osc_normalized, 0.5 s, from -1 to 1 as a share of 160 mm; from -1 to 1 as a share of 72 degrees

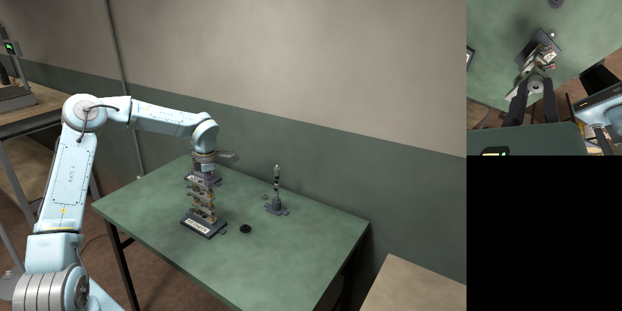R 586 52 204, 1 1 -100, -55 -84 -1, 25. Base. Camera -26 -592 767, 67 58 -47, 63 -77 -5

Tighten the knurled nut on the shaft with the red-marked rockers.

[-0.028, 0.058, -0.001, 0.010, 0.012, -0.746, 1.00, 0.000, 0.000, 0.000]
